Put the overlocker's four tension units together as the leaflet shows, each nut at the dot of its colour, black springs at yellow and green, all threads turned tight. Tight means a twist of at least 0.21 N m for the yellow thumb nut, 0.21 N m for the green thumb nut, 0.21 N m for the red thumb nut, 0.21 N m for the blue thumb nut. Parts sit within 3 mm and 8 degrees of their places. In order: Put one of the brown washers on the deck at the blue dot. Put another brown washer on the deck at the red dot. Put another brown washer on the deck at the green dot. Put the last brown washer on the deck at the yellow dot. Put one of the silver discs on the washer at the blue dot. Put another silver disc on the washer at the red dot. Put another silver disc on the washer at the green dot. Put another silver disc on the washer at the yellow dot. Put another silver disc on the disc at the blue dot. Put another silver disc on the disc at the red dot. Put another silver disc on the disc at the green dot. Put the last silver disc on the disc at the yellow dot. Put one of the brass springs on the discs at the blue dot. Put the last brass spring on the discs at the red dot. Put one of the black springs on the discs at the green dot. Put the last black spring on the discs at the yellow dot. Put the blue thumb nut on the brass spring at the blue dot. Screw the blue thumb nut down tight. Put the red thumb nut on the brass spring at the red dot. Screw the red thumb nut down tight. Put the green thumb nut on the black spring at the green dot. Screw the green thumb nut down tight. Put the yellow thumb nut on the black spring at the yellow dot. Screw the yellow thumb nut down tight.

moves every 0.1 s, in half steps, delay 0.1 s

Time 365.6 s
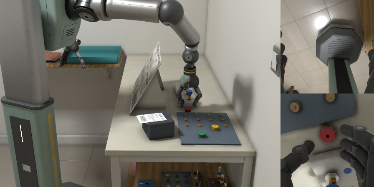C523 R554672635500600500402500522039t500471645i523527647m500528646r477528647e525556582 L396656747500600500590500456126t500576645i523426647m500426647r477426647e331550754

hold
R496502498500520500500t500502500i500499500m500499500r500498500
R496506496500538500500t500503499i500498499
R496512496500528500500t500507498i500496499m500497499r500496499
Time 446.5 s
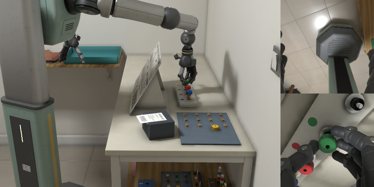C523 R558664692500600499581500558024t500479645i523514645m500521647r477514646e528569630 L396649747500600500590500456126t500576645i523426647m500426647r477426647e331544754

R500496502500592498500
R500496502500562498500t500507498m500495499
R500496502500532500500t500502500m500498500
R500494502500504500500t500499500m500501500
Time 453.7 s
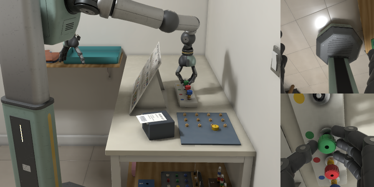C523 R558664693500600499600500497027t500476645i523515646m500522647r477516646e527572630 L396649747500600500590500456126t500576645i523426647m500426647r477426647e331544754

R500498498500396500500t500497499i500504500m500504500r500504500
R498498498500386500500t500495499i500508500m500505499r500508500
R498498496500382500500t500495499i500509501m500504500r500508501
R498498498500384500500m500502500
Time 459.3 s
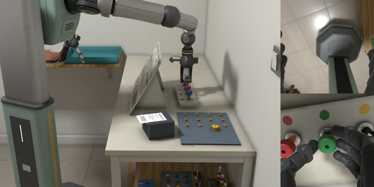C523 R558664692500600499517501598025t500478645i523515646m500521647r477516646e528568630 L396649747500600500590500456126t500576645i523426647m500426647r477426647e331544754

R500496500500620500500t500508497
R500496502500620498500
R500496502500620498500e496508508
R500496500500602498500t500510497i500499500
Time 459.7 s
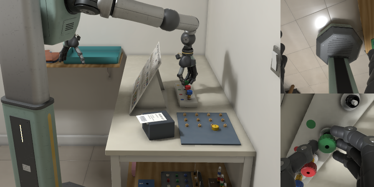C523 R558665692500600500582501558025t500478645i523514645m500520647r477515646e527571630 L396649747500600500590500456126t500576645i523426647m500426647r477426647e331544754

R500496500502578500500
R498496500502546500500t500505499m500496499
Rt500499500i500501500m500499500
R500496500500490498500m500501500r500501500
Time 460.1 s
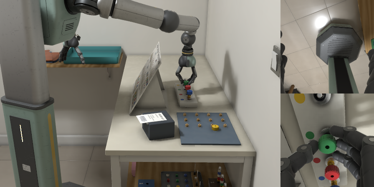C523 R558665692500600500600500491025t500478645i523513645m500521648r477515646e527572629 L396649747500600500590500456126t500576645i523426647m500426647r477426647e331544754

R500496500500464498500t500499500i500502500
R500496500500436500500t500499500i500502500m500501500r500502500
R500498500500406500500i500502500m500502500r500502500
R498498498500388500500t500496499i500506500m500505499r500506500
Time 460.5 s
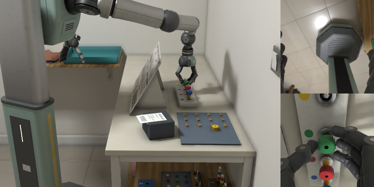C523 R559664693500600500599500516028t500475646i523514645m500522648r477516646e527572630 L396649747500600500590500456126t500576645i523426647m500426647r477426647e331544754

R498498498500384500500t500494499i500510501m500506499r500509501
R498498498500382500500m500504499e502482512
R496498498500382500500t500497499i500507501r500506500
R496496498500384500500t500501500r500503500
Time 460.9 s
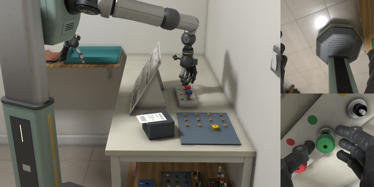C523 R559665693500600500562500578037t500471645i523521646m500526647r477522646e528569630 L396649747500600500590500456126t500576645i523426647m500426647r477426647e331544754

R496498498500384500500
R496496500500382500500
R496498498500382500500
R496498498500382500500t500501500
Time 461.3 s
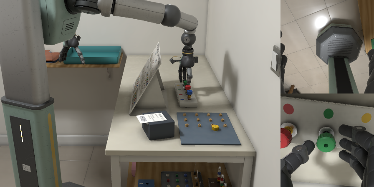C523 R559664693500600500470500595038t500471645i523526646m500527647r477526646e528566631 L396649747500600500590500456126t500576645i523426647m500426647r477426647e331544754

R496498498500384500500
R496496498500382500500e503482514
R498496498500382500500
R498496498500382500500
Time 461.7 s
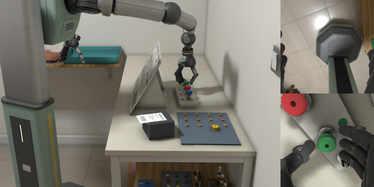C523 R559665693500600500408500538038t500472645i523526646m500527647r477526646e529563632 L396649747500600500590500456126t500576645i523426647m500426647r477426647e331544754

R496498498500382500500
R496498500502382500500
R496498498500382500500
R498498498500382500500
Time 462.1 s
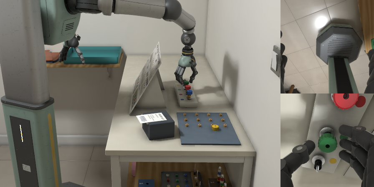C523 R559664693500600500412499453038t500472645i523526646m500527647r477526646e529560632 L396649747500600500590500456126t500576645i523426647m500426647r477426647e331544754

R496498498500382500500e499480514
R498498498502382500500
R498496500502382500500
R496498498500386500500
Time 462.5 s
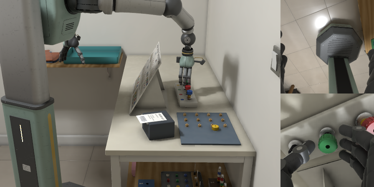C523 R559665692500600500469499405038t500472645i523526646m500527647r477526646e530556634 L396649747500600500590500456126t500576645i523426647m500426647r477426647e331543754

R496498498500384500500t500504499i500499500m500498500r500499500
R496498498500384500500t500501500
R498496500500384500500t500502500m500499500
R498496500500408500500t500504499i500498500m500498499r500498500
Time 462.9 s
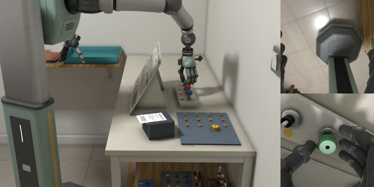C523 R559665692500600500561500421035t500473645i523525646m500526647r477525646e530553635 L396649747500600500590500456126t500576645i523426647m500426647r477426647e331544754

R498496500502452500500t500502500m500497500
R496498498t500504500i500496500m500495500r500496500
R498498498500498500500t500504500i500496500r500496500
R498498498i500496500m500495500r500496500
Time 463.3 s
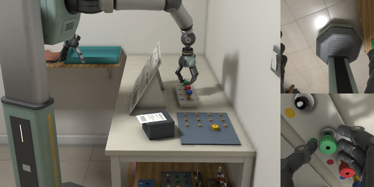C523 R559664693500600500589500454030t500476644i523523646m500523646r477523646e530551636 L396649747500600500590500456126t500576645i523426647m500426647r477426647e331544754

Rt500504500i500496500m500501500r500496500
Rt500501500i500501500m500499500r500501500
R496498498500524500500t500507498i500498499m500495498r500498499
R496498500500566498500t500513495i500495498m500490497r500495498
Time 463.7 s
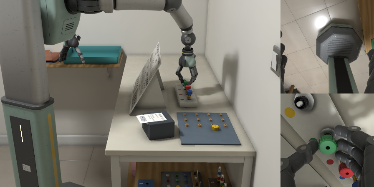C523 R559664693500600500589500455027t500478645i523519646m500523647r477519646e529551636 L396649747500600500590500456126t500576645i523426647m500426647r477426647e331544754

R496498500500596498500t500519492i500491497m500487496r500491497e500514504
R498496500500604500500t500517493
R498496500500606500500t500517493i500494498m500484495r500494498
R498496498500604500500t500516494m500482495
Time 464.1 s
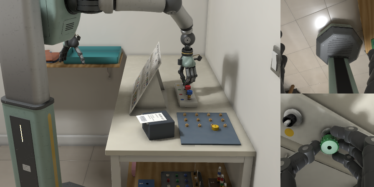C523 R559665693500600500555500416024t500482643i523514644m500523647r477514644e530554635 L396649747500600500590500456126t500576645i523426647m500426647r477426647e331544754

R500496498500606500500i500497500r500497500
R500496498500606500500
R498496500500604498500m500480494
R500496500500604498500
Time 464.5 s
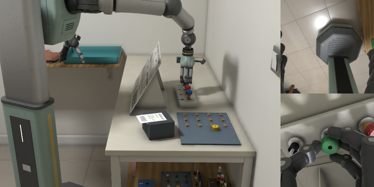C523 R559665693500600500470499405023t500483644i523509643m500524647r477509643e529557634 L396649747500600500590500456126t500576645i523426647m500426647r477426647e331544754

R500494498500606500500
R500494498502604500500t500516494i500498500m500479494r500498500e500510504
R500496498502606498500
R500494498500604498500
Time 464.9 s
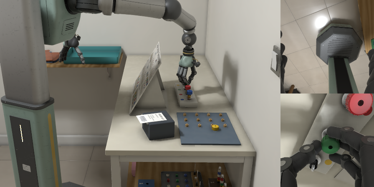C523 R560665693500600499411499454023t500484644i523508643m500525647r477508643e529560633 L396649747500600500590500456126t500576645i523426647m500426647r477426647e331544754

R498496498500604500500t500516493m500476493
R498496498502606500500
R498494496502606498500
R498494498500604498500
